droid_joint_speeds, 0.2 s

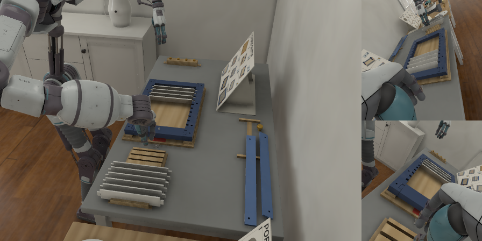R joints 70 79 -87 111 114 -50 -76, 461 -350 904, 1 1 -100, 1 100 1, 12, tips 21 42 153, 30 74 154, 6 75 154. L joints 45 107 -69 128 122 -32 -67, 342 432 991, 0 0 -100, -46 89 0, 50, tips 22 -23 153, 29 -93 155, 6 -93 154. Torso joints 555. Base. Camera 757 -1329 1736, -13 80 -59, 99 16 0

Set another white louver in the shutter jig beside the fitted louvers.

[-0.09, 0.18, 0.08, -0.24, -0.02, -0.23, -0.30, 0.90, 0.000, 0.000, 0.000, 0.000, 0.000, 0.000, 0.000, 0.000, 0.000, 0.00, 0.00, 0.00, 0.00, 0.00, 0.00, 0.00, 0.58, 0.000, 0.000, 0.000, 0.000, 0.000, 0.000, 0.000, 0.000, 0.000, 0.001, 0.000, 0.000, 0.00]
